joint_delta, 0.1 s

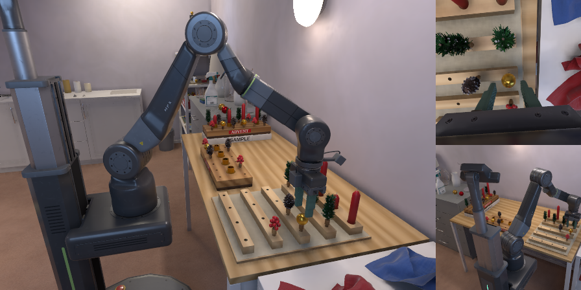R joints 19 43 80 0 57 -20, 542 -237 116, 0 0 -100, 1 -100 0, 46. Torso joints 410. Base. Camera 163 -826 550, 20 92 -35, 97 -22 -1

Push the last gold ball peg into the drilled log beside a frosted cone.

R501507501500493499497 B500500500
